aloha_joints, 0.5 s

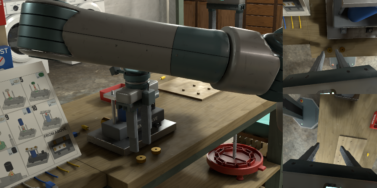R joints 116 54 -96 117 -70 97 -27, 504 -286 240, 0 0 -100, 100 -1 0, 90. L joints 113 51 -121 134 -89 71 86, 441 244 60, 0 0 -100, 11 -99 0, 46. Torso joints 675. Base. Camera -237 949 538, 65 -69 -32, -74 -68 -4
[1.967, 0.884, -2.104, 2.345, -1.547, 1.237, 1.498, 0.36, 2.028, 0.944, -1.676, 2.035, -1.218, 1.689, -0.463, 0.71, 0.675, 0.000, 0.000, 0.000]

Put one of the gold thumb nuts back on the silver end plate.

[1.922, 0.880, -2.120, 2.340, -1.602, 1.216, 1.513, 0.36, 2.028, 0.944, -1.676, 2.034, -1.218, 1.690, -0.463, 0.71, 0.674, 0.000, 0.000, 0.000]
